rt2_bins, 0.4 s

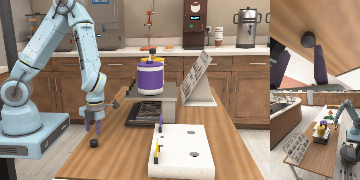R 407 -61 66, 0 0 -100, 86 -51 0, 48. Base. Camera 693 -954 477, -14 95 -26, 99 14 -3

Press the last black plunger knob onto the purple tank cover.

0 128 123 111 130 126 130 86 128 128 128
